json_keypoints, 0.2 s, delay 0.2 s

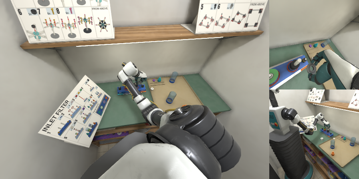R 456 -423 168, 0 0 -100, 4 -100 0, 34, tips 15 20 124, 24 69 125, 7 69 125, -10 41 61, -21 40 55. Base. Head -38 50. Camera 53 -52 720, 50 -39 -77, -62 -79 0
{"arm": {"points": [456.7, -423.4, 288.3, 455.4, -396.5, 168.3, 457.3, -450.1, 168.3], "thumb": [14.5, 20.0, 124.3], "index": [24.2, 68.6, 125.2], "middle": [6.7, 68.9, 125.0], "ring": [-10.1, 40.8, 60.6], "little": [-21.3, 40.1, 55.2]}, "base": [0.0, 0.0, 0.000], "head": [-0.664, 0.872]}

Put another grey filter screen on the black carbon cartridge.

{"arm": {"points": [514.0, -427.6, 293.8, 513.3, -408.2, 173.8, 514.7, -447.1, 173.8], "thumb": [15.3, 24.7, 124.0], "index": [23.9, 66.1, 124.7], "middle": [6.6, 66.2, 124.2], "ring": [-10.5, 41.3, 61.1], "little": [-20.9, 40.1, 55.3]}, "base": [-0.1, -0.2, 0.000]}
